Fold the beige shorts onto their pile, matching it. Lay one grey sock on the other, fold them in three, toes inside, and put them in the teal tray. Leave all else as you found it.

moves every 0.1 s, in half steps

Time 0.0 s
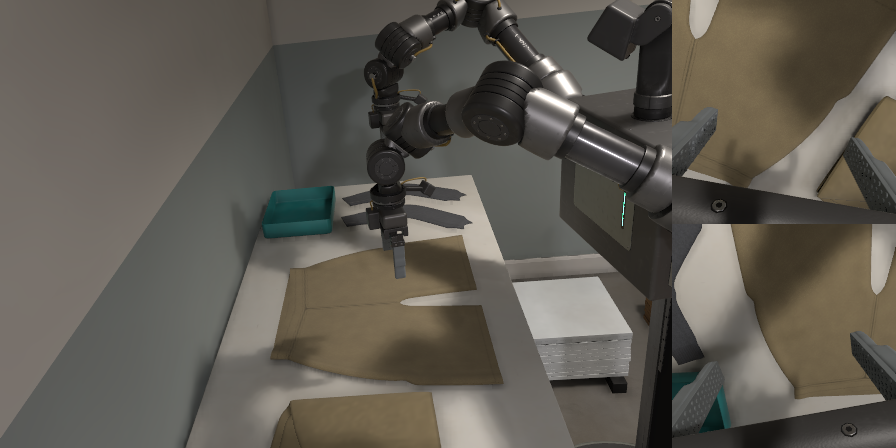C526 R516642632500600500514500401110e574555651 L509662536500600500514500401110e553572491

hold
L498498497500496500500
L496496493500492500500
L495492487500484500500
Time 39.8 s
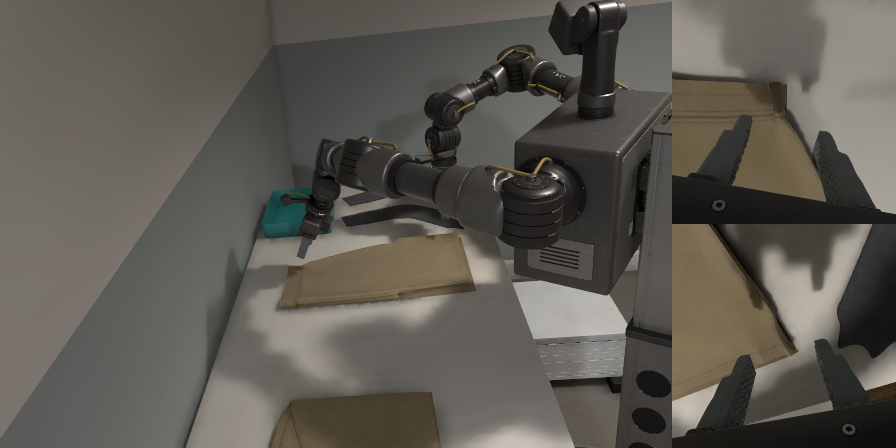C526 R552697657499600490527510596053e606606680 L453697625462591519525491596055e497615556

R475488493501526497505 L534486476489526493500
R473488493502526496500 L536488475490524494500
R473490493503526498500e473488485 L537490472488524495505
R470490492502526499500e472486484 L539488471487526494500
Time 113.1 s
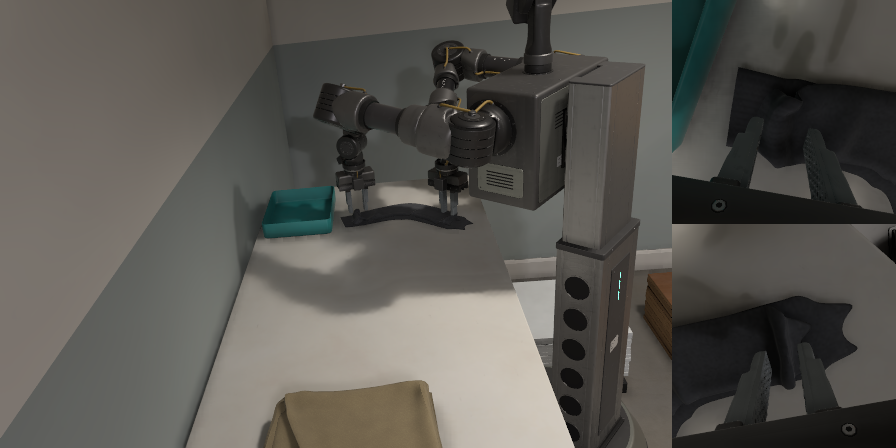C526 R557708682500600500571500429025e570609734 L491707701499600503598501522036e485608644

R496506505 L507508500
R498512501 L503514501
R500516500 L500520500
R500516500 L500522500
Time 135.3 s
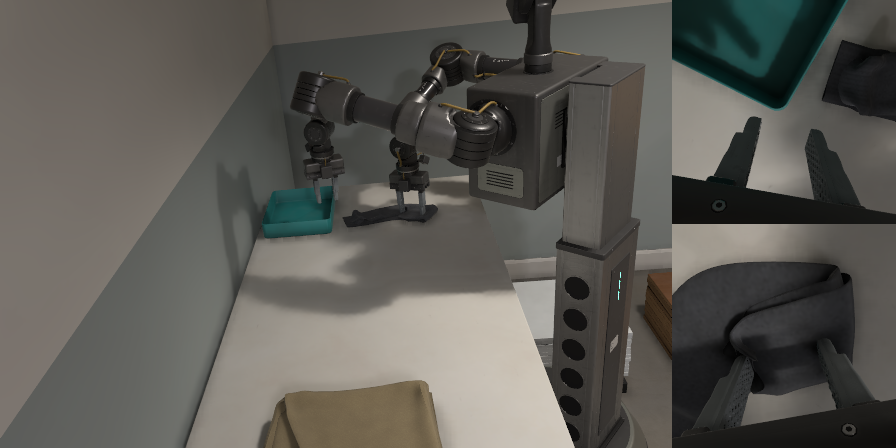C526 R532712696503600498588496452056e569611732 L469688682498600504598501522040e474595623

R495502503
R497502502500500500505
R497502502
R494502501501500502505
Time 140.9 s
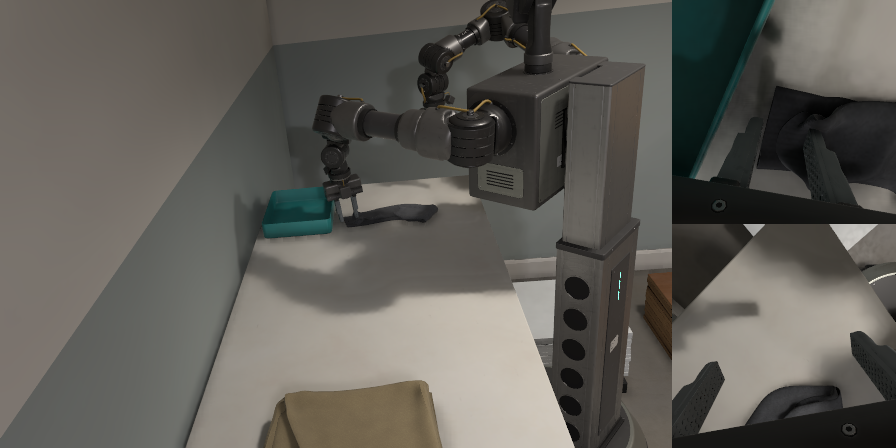C526 R558680743500600500586500449110e611587760 L483713699508600502597492522037e483615643

L500504500
L500506500
L500506500
L500506500
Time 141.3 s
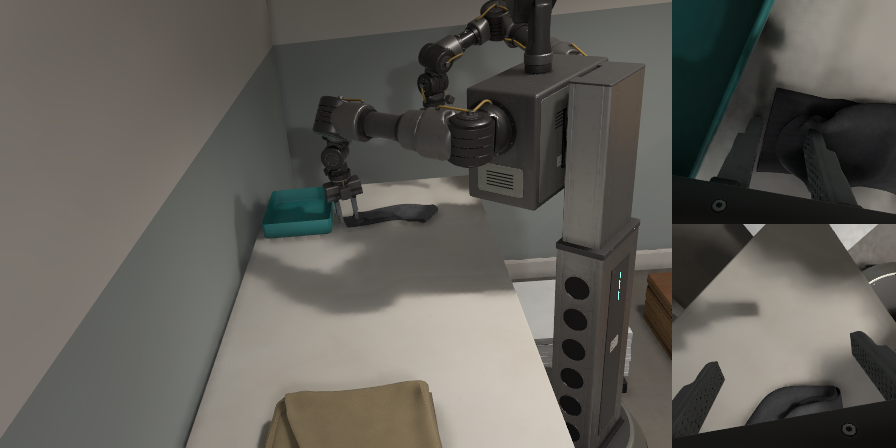C526 R558680743500600500586500449110e611587760 L483714699508600502597491522037e483616643

L500506500
L500508500
L500508500
L500506500500500500495
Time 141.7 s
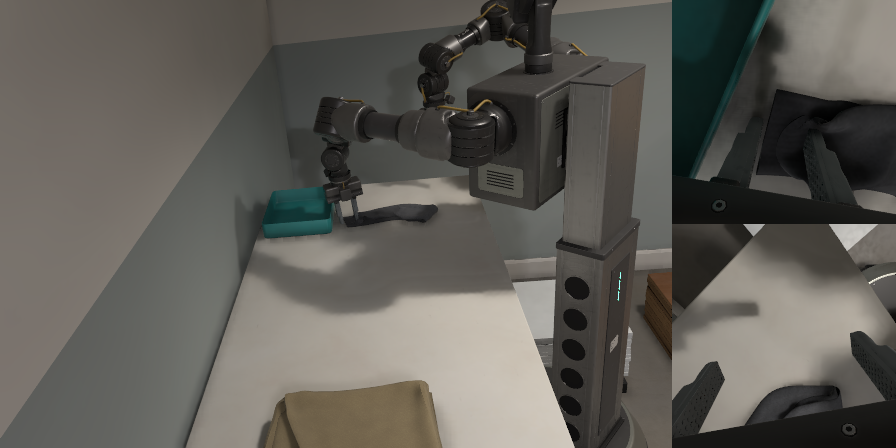C526 R558680743500600500586500449110e611587760 L483714699509600502597491521037e484616643

L502506499
L504508500500500500491
hold
L502506499498500501495
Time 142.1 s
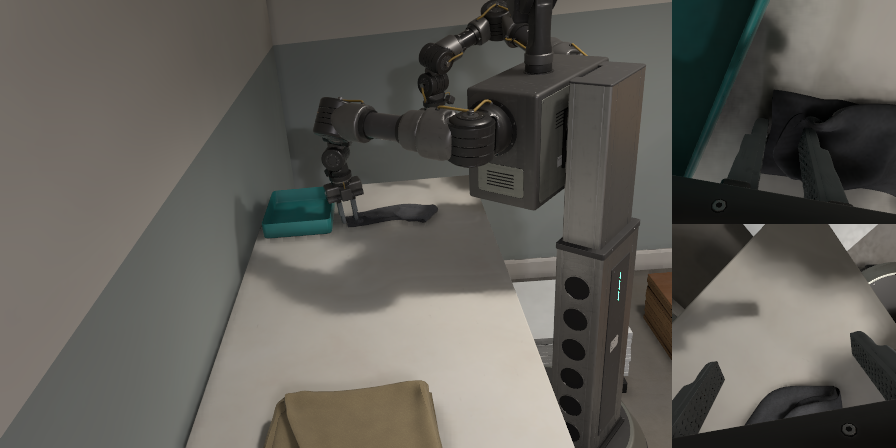C526 R558680743500600500586500449110e611587760 L484714699509600503597491521028e483616643

L503506501
L503508501498500501495
hold
L502506499500498500495
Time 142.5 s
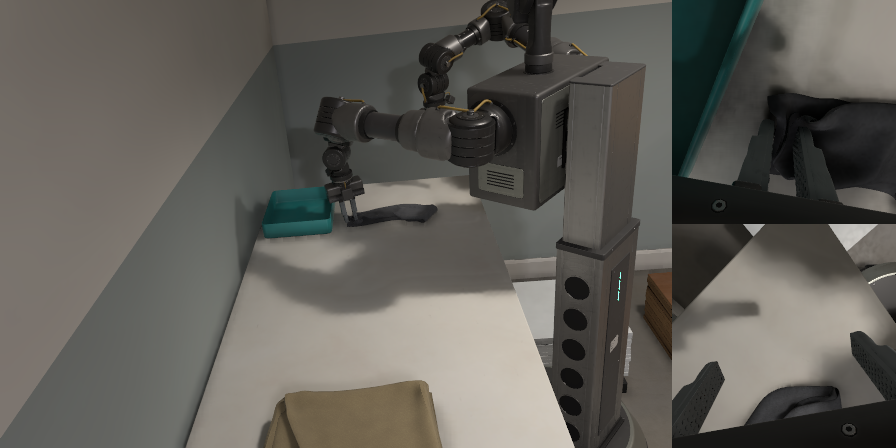C526 R558680743500600500586500449110e611587760 L484714700509600502597491521018e484616643

L504506500
L503508501499500503496
L504508500
L503508501498500501497
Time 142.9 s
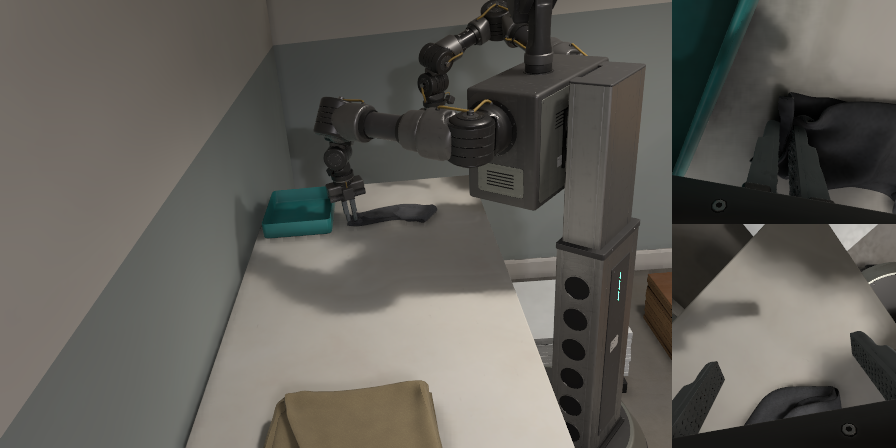C526 R558680743500600500586500449110e611587760 L485714700509600502597491522010e484616643

L503506501
L503506501500500500494
L504506500
hold
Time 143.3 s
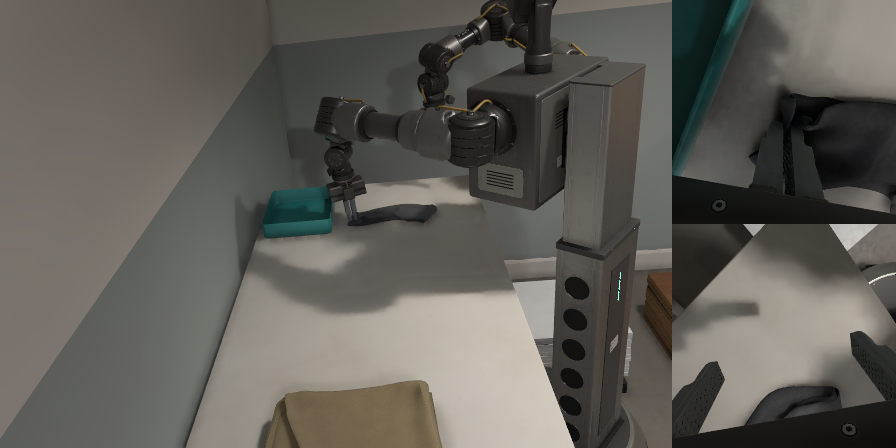C526 R558680743500600500586500449110e611587760 L486714700509600502597491522004e484616643

L503508501
hold
L502506499
hold
hold
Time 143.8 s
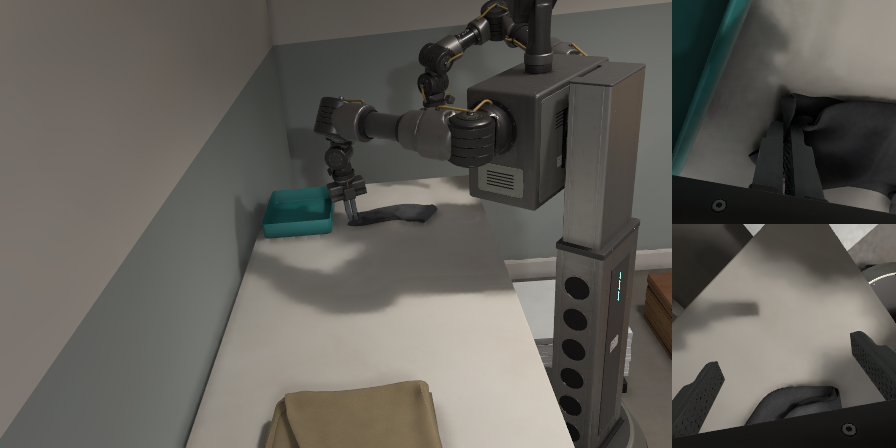C526 R558680743500600500586500449110e611587760 L486714700509600502597491522004e484616643

L500498500498502501500
L503492501499504503500
L505484501499504505500
L505476501499506505500
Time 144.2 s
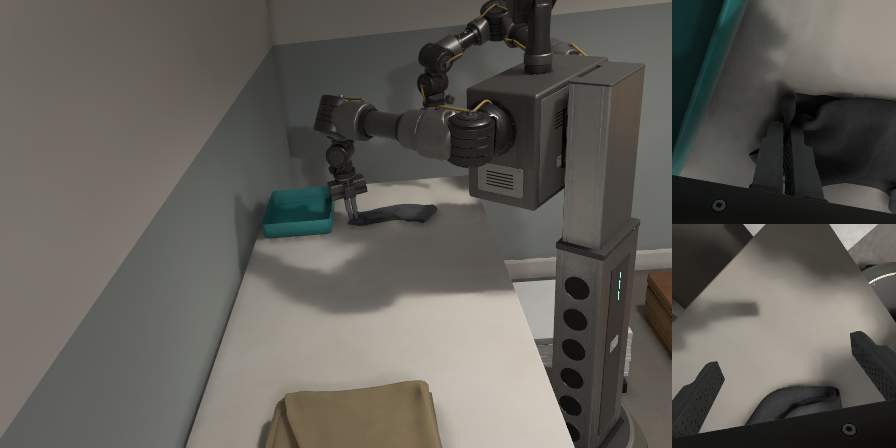C526 R558680743500600500586500449110e611587760 L486713700508600502598492520004e484615644

L509468499499508505500
L512464500499508505500
L513464502499508505500
L514468504497508506500
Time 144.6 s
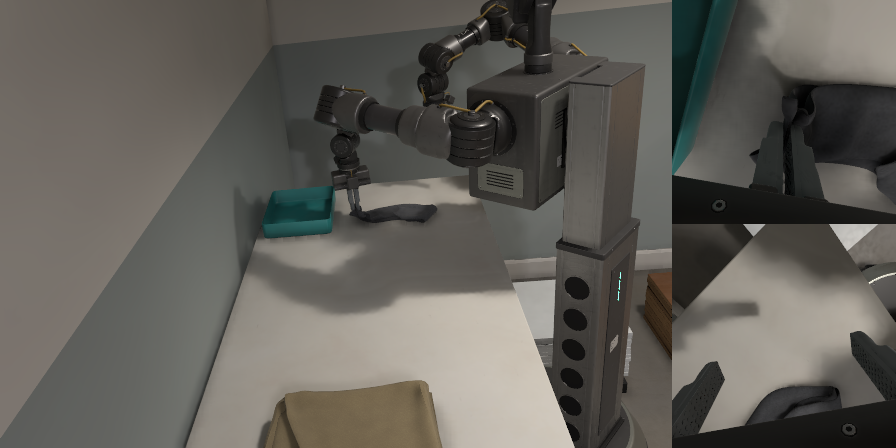C526 R558680743500600500586500449110e611587760 L489705700503600500599497514004e485609644

L515470503499508505500
L521470504500508507500
L525470504500508507500
R502500499 L530472504499508505500
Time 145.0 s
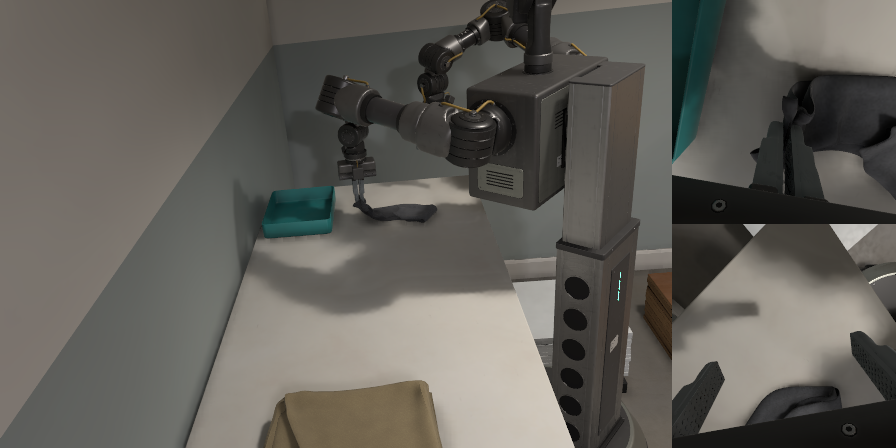C526 R558680743500600500586500449110e611587760 L493699701498600500600502508004e488603646

L530474504499508505500
L531478505499508505500
L531482505500508504500
L533484504500508504500
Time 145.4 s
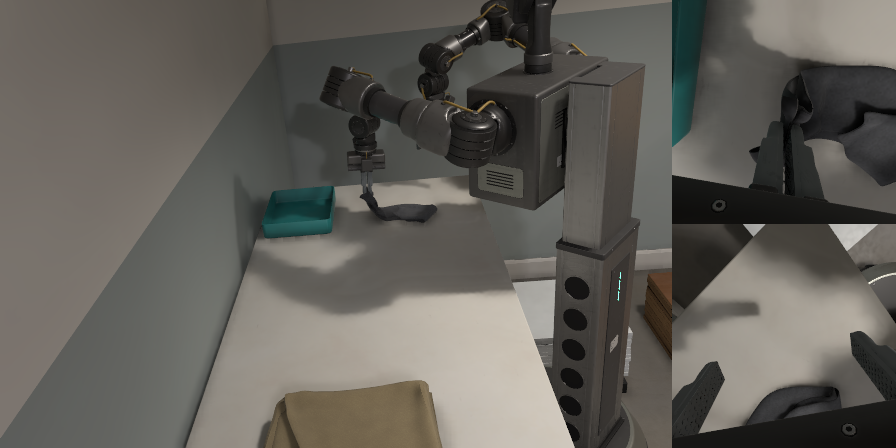C526 R558680743500600500586500449110e612587760 L499694702494600499600506503004e491599648

L534486503499510505500
L535488505500508507500
L537490504501508506500
L539490503500508504500
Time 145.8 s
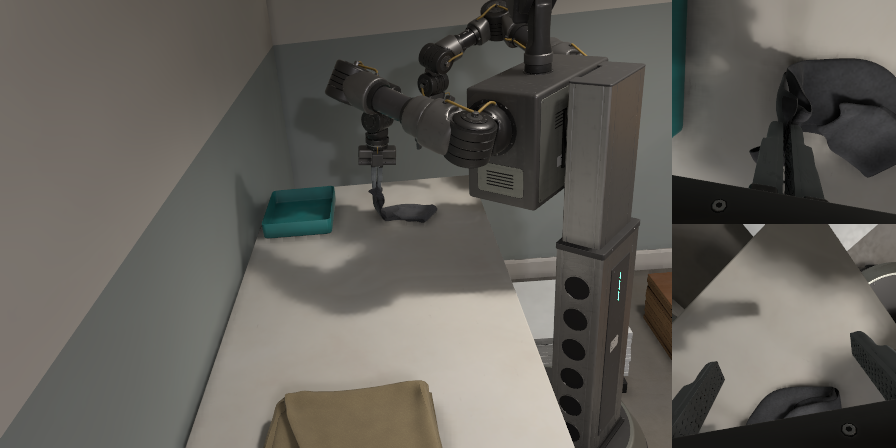C526 R558680743500600500586500449110e612587760 L507691703490599500599510496004e495596651

L539492503500508504500
L536494502499508505500
L535498501500508507500
L533500497501508506500
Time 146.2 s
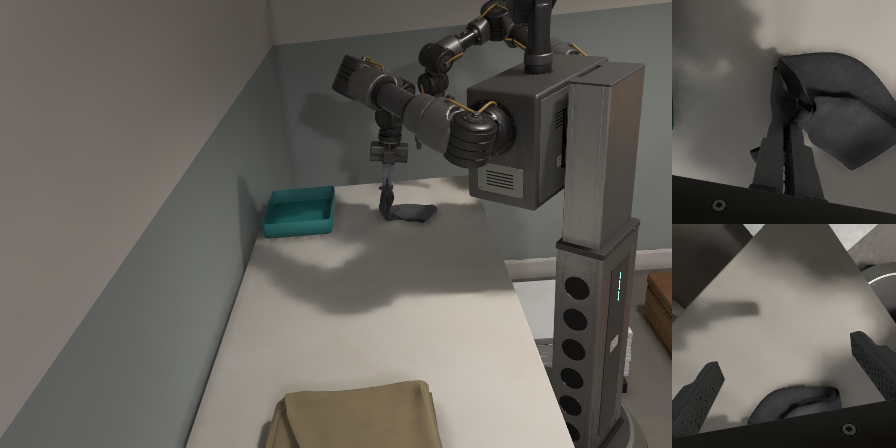C526 R558680743500600500586500449110e612587760 L514690703486599500599514491004e499595655

L534504492501510506500
L534508487501510506500
L533514486501510506500
L532516484501510506500
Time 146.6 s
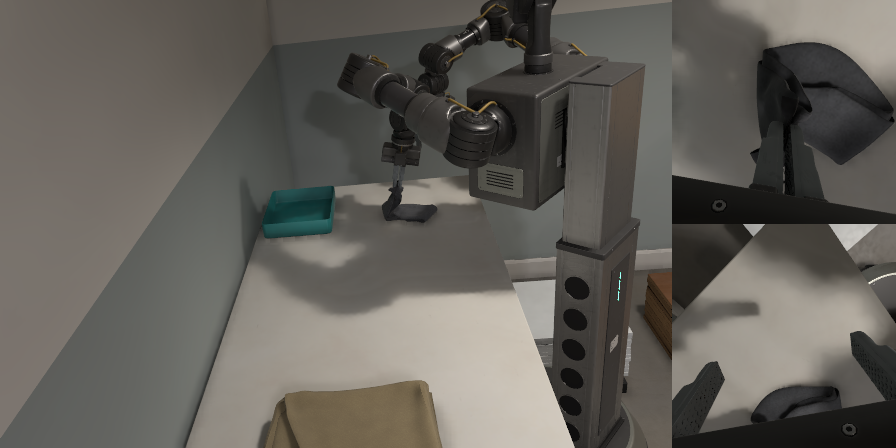C526 R558680743500600500586500449110e612587760 L522692701481598503597519484004e503595657

L530516485500508507500
L528518489500508507500
L525522491501510506500
L524524489501510506500e521508516
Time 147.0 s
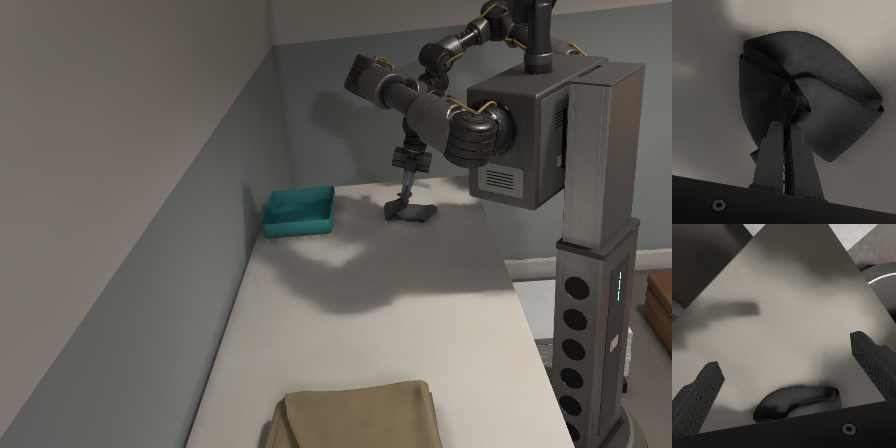C526 R558680743500600500586500449110e612587760 L528695699477597505595524478004e507597661

L520526491501508506500
R500500500 L517524493501508506500
L511520496
L508512498501504502500
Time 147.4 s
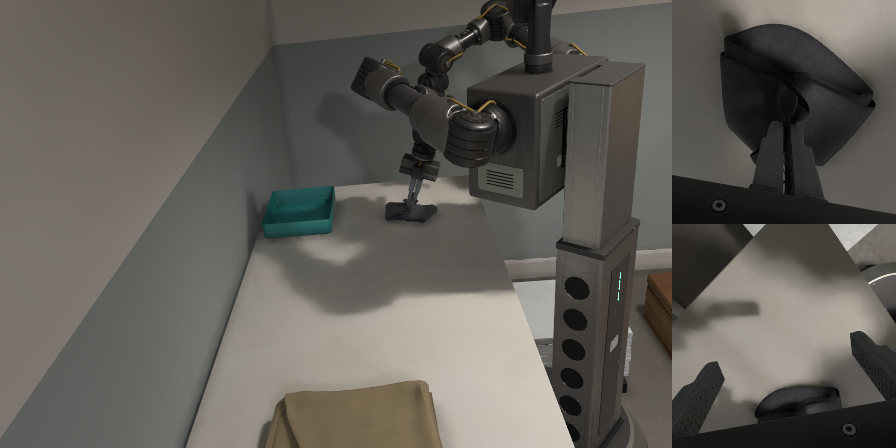C526 R558680743500600500586500449110e612587760 L532701697473596507592528473004e511600664

L503506498
hold
hold
hold
L502504499501502502500
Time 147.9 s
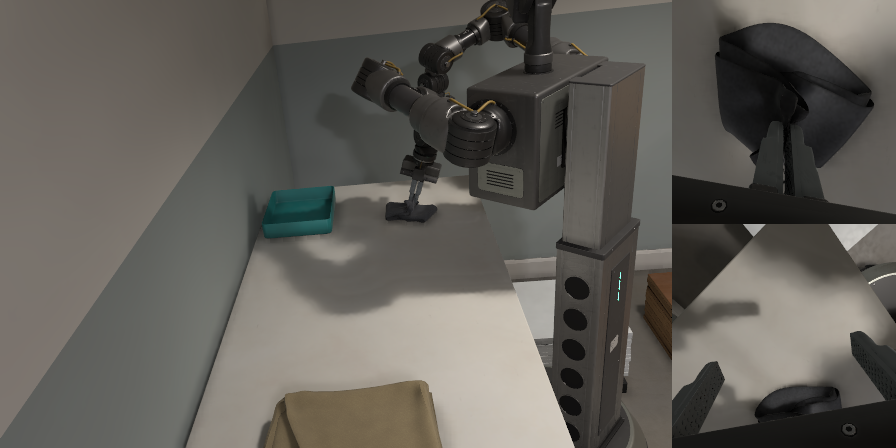C526 R558680743500600500586500449110e612587760 L532702697473596508592529472004e511600664

L503508498503504505500
L506510499502506508500
L508510498501506506500
L508510498501506506500
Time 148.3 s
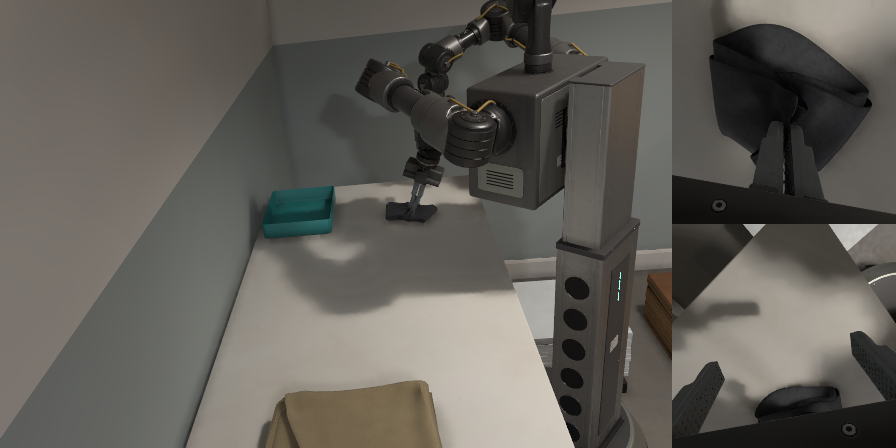C526 R558680743500600500586500449110e612587760 L534704696469595510589533469004e514602666

L505512497504506507500
L505510497504506507500
L506508499502506503510
L504506500
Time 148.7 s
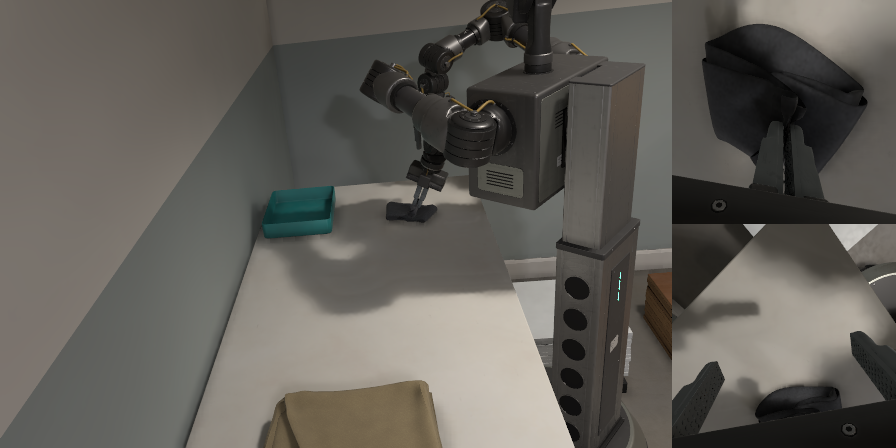C526 R558680743500600500586500449110e612587760 L535706696466593514587537466004e517603667

L502502499499500498517
L499500498496500493500
L499500498496500489512
L500500500494500485500
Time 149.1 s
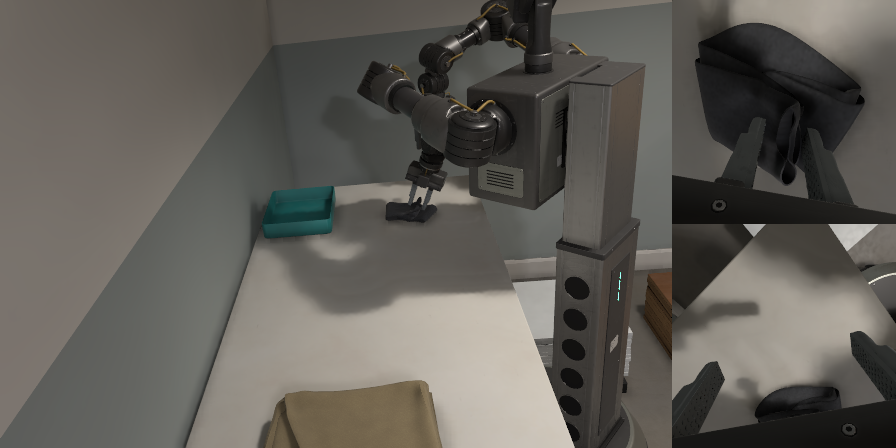C526 R558680743500600500586500449110e612587760 L535706696470595512588532465038e514603666

L500500500493500483512
L500500500495500482500
L500500500495500482510
L500498500493500483500
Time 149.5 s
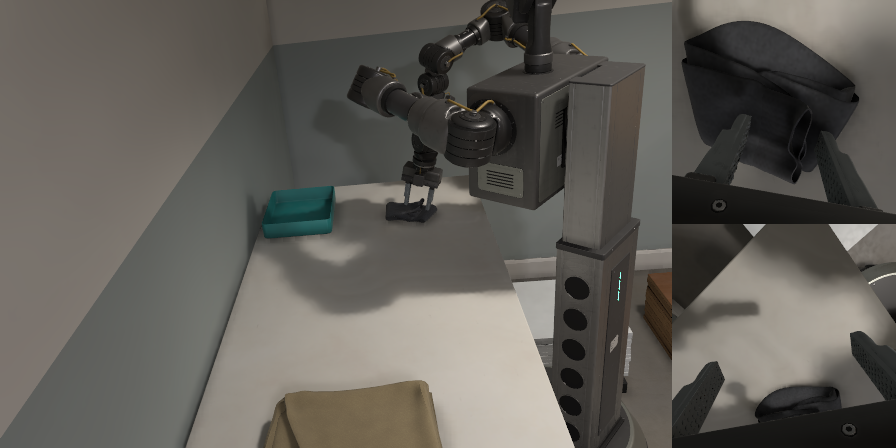C526 R558680743500600500586500449110e612587760 L535707696482598507591519464060e507604662

L500498500495500487500
L498500501498500492500
hold
hold
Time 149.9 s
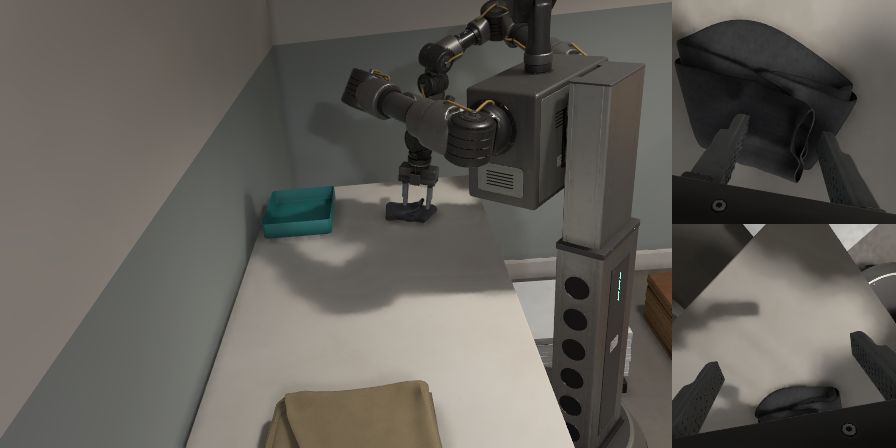C526 R558680743500600500586500449110e612587760 L535706696489599504592512463060e504605660

hold
L507500496500502500500
L512500493500506500500
L516500491500508500500
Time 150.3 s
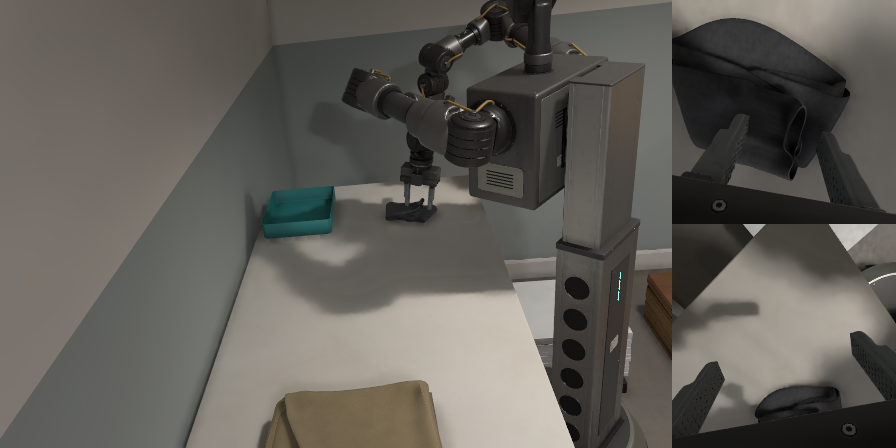C526 R558680743500600500586500449110e612587760 L536706695489599505591512461060e504605660

L516500491499508498500
L516500491499508498500
L512502493499508498500
L508502498499506498500
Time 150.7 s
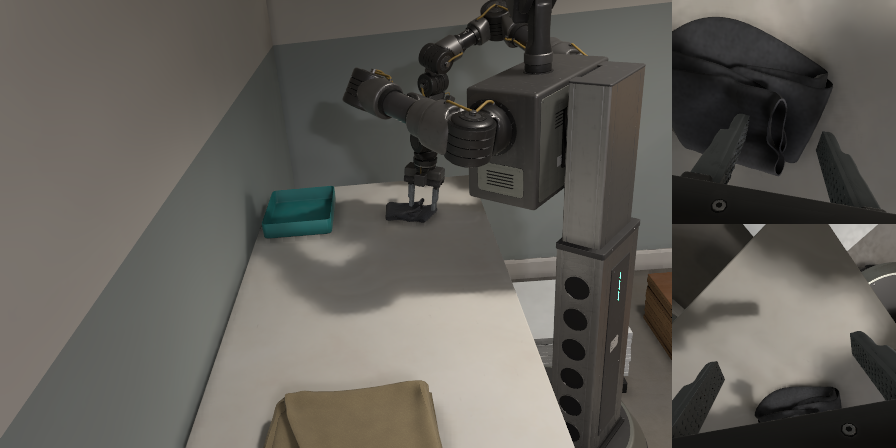C526 R558680743500600500586500449110e612587760 L539707694490599505589511455060e505605661

L504504500499506498500
L502506499
L501510497
L499514498
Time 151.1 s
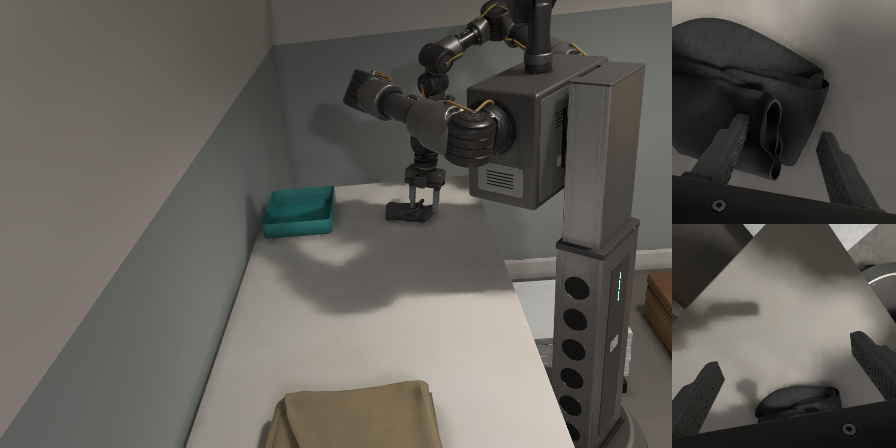C526 R558680743500600500586500449110e612587760 L540708693491599505588510454060e505606661

L500518500
L500516500
L500512500
L500508500
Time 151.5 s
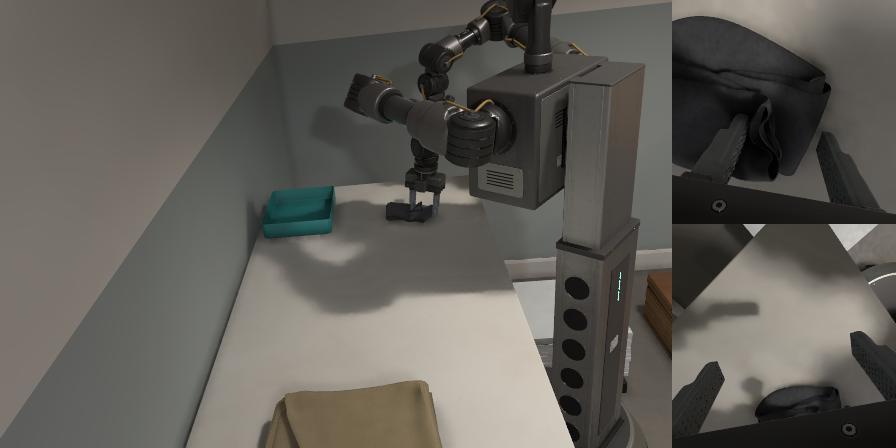C526 R558680743500600500586500449110e612587760 L540712693491599505588510454060e505609661

hold
hold
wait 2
L500502500501500502500
L500504500503500505500
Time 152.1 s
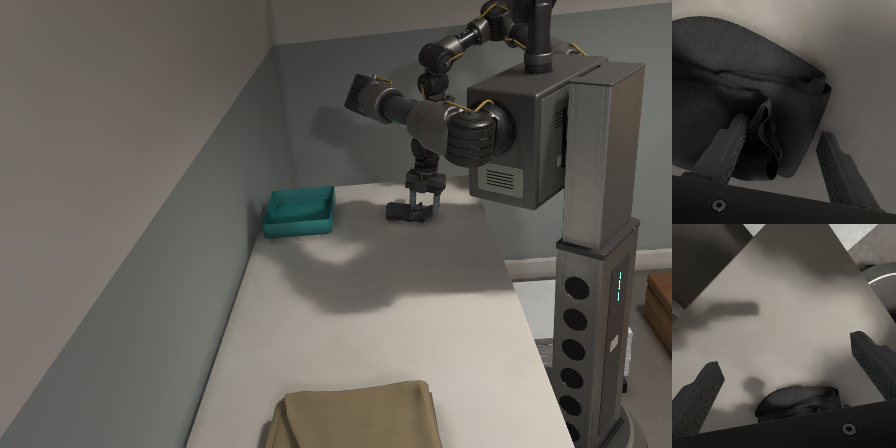C526 R558680743500600500586500449110e612587760 L540712694490599505588512454060e505609662

L500506500505500509500
L499504498505500509500
L499504498503500505500
hold
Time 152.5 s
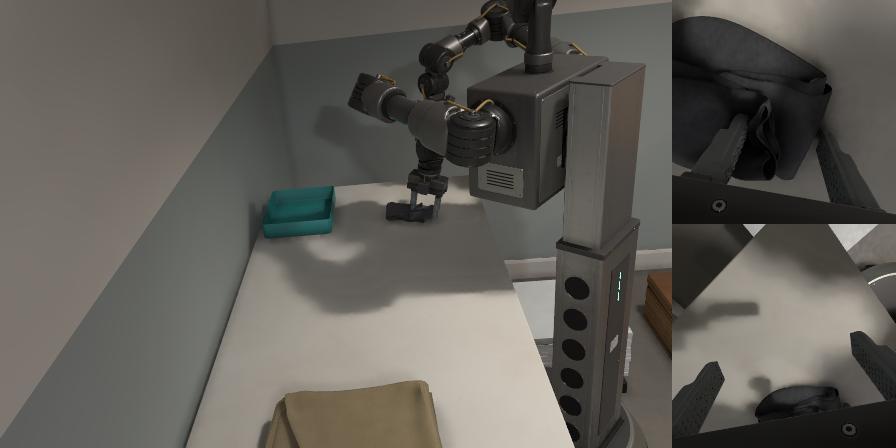C526 R558680743500600500586500449110e612587760 L540713693485598508587517454060e507609663

L500504500
hold
L500504500
L500504500500500500500
L498504501501500502493
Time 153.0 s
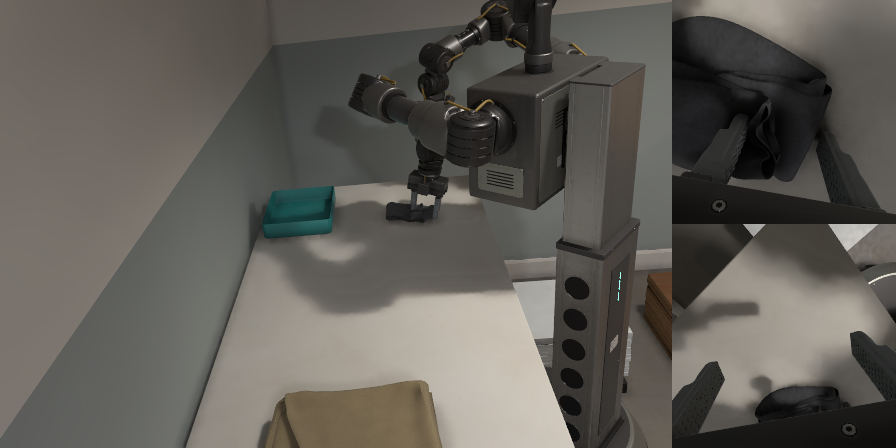C526 R558680743500600500586500449110e612587760 L540713693484598509587518454060e508609663

L495504503
L493502504501500502489
L492502502502500503500
L496504500502500503492
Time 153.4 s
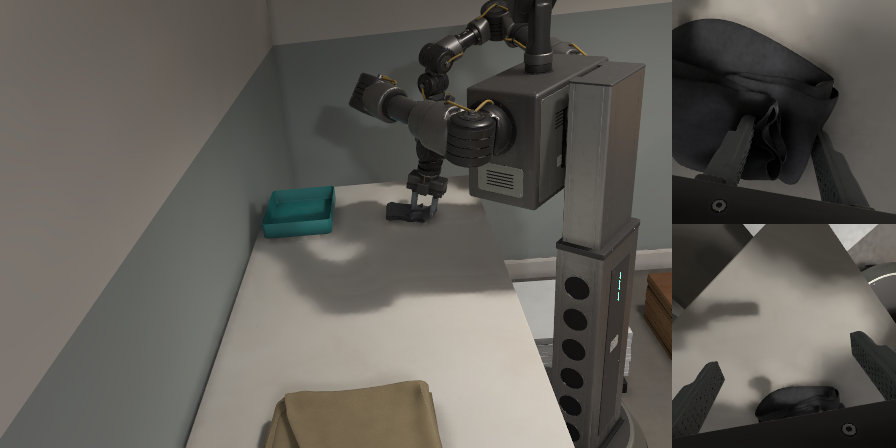C526 R558680743500600500586500449110e612587760 L539713694482598510587520454049e508609664

L497504502502500503500
L497504502501500506496
L494504501501500506500
L497506502503500505494
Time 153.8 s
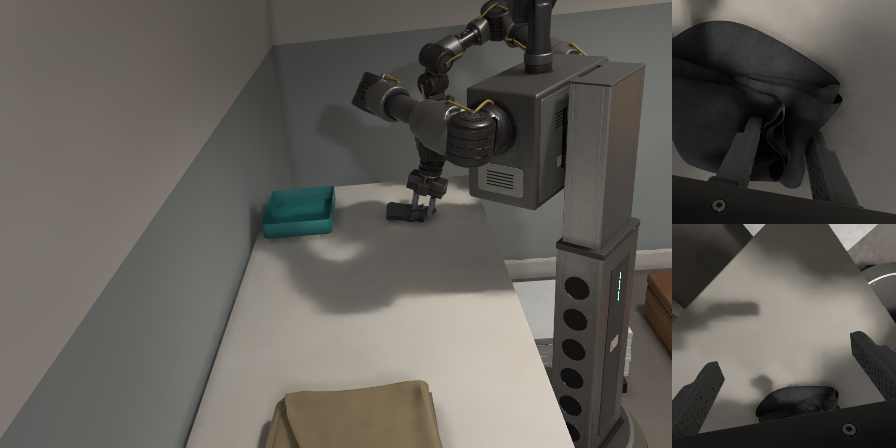C526 R558680743500600500586500449110e612587760 L538713695478597512586525455038e510609665

L495506503504500507500
L496504500505500509495
L494504501504500511500
L497506502502500508494
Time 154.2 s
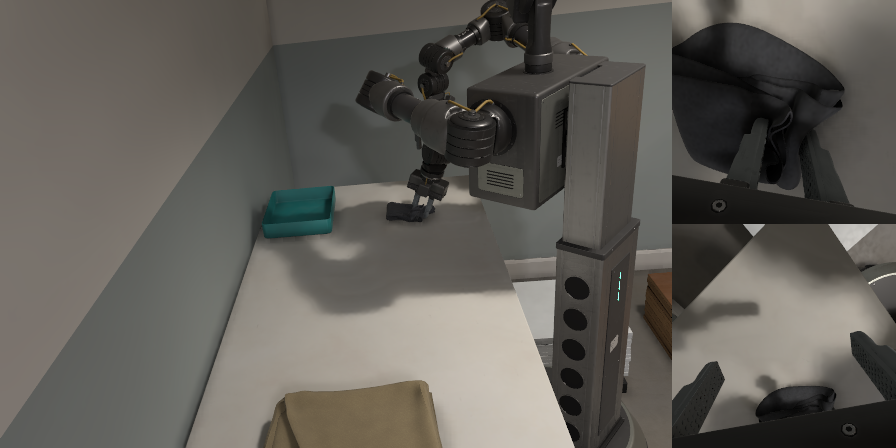C526 R558680743500600500586500449110e612587760 L536713695471594516584533456028e514609667

L495504503
L496504500500500500494
hold
L500506500
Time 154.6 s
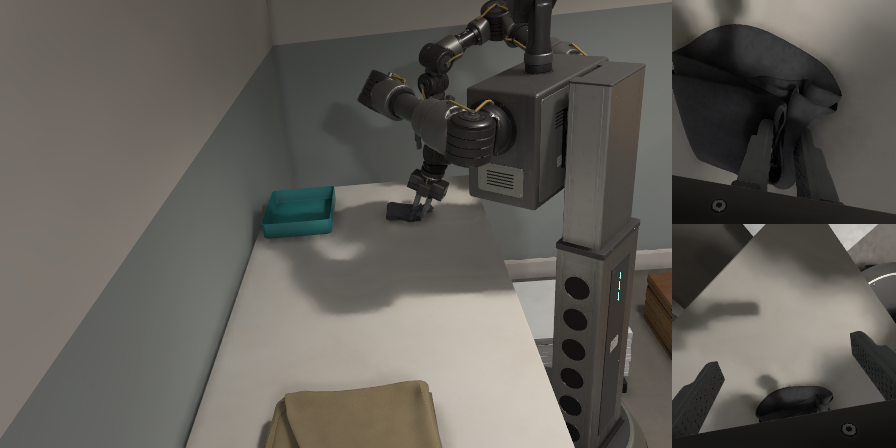C526 R558680743500600500586500449110e612587760 L536713695469594517583535457019e514609667

L500506500
L499506498500500500493
hold
L499506498499500498493
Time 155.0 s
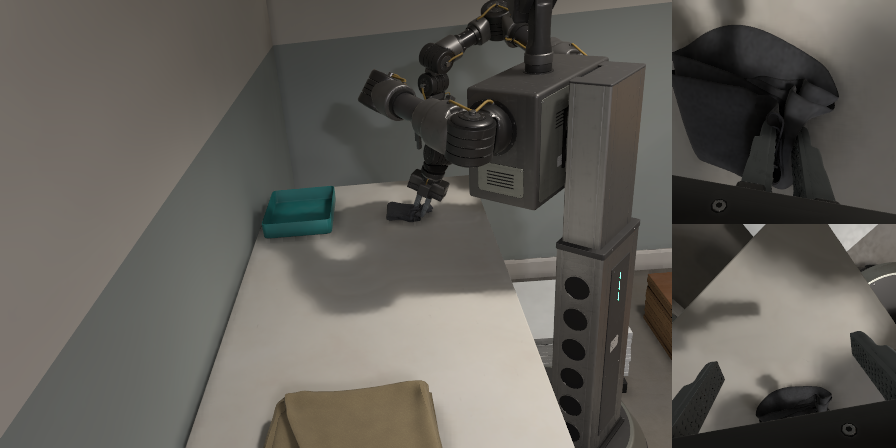C526 R558680743500600500586500449110e612587760 L536713696469593517583535457015e515609667

L500506500497500499493
hold
L499506498
hold
hold
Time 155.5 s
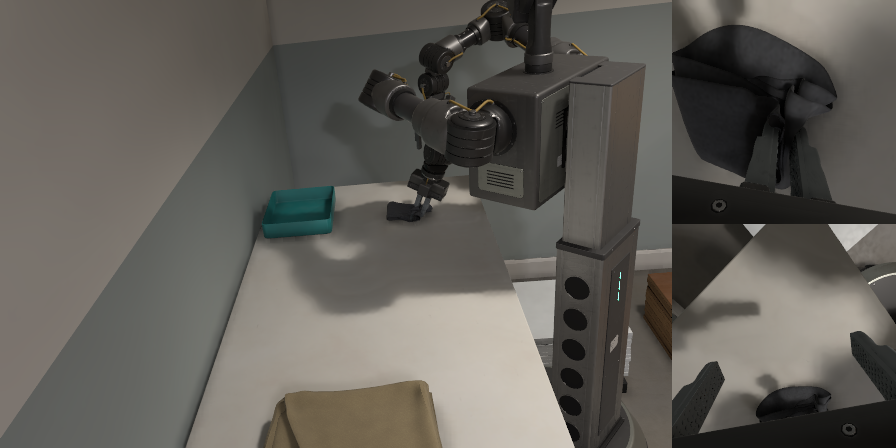C526 R558680743500600500586500449110e612587760 L536713696469594516583535457012e515609667

hold
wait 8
L498496501
L496492500
L494486501500500500490
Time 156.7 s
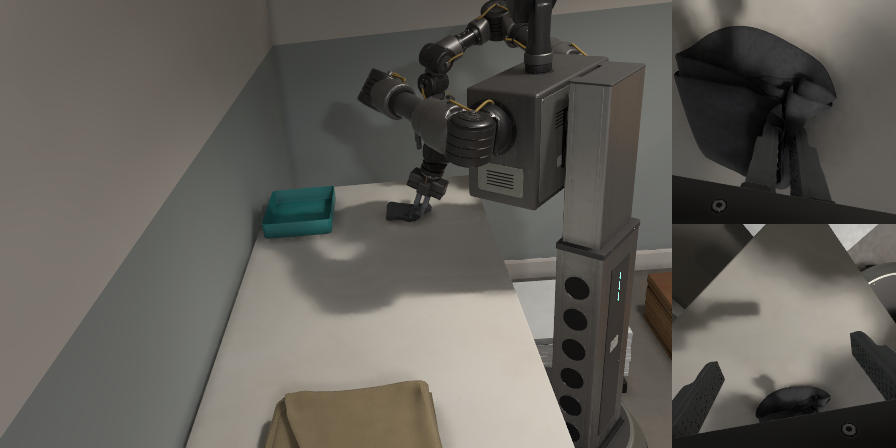C526 R558680743500600500586500449110e612587760 L535712696469594516583535457011e514608667

L494476501
L493470504
L493470504501500502500
L491470505
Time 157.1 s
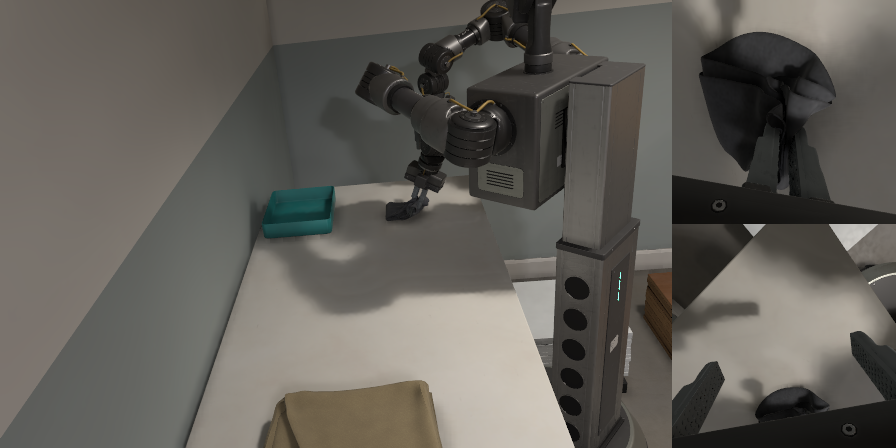C526 R558680743500600500586500449110e612587760 L534705697468593517583536457010e513604666

L491470505
L489470504501502502500
L489470504
L490472506501504502500
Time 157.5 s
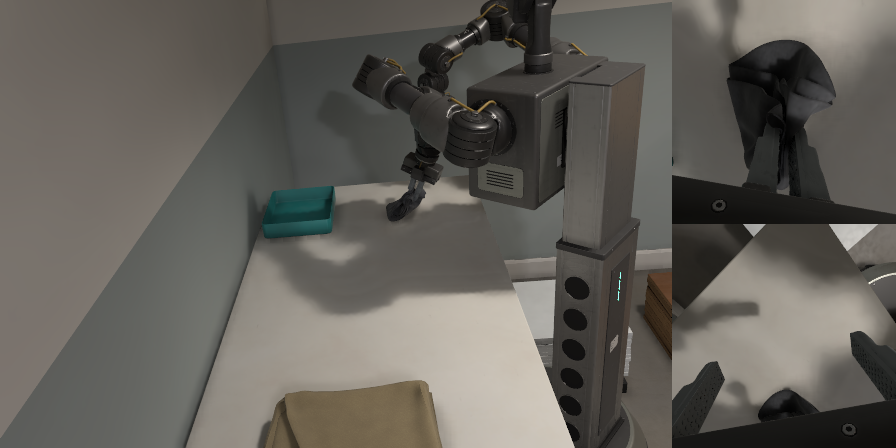C526 R558680743500600500586500449110e612587760 L532699698467593518582537456010e512598664

L488472507501504502500
L487474505501504502500
L485472506501504502500
L485472506501504502500
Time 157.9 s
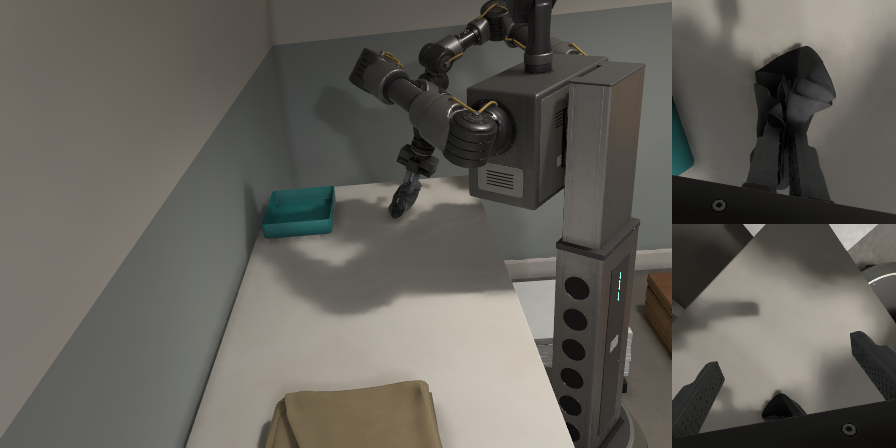C526 R558680743500600500586500449110e612587760 L529694699467592520580538454010e510594662

L486474508501504502500
L484474509502504503500
L483474510502504503500
L482474508501504502500
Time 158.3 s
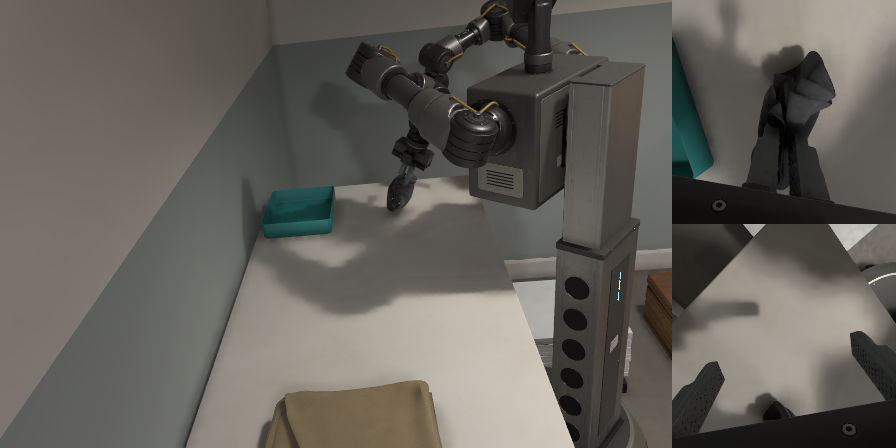C526 R558680743500600500586500449110e612587760 L525687701466591522578541452010e509589659

L483476507501504502500
L487482505
L490486506
hold
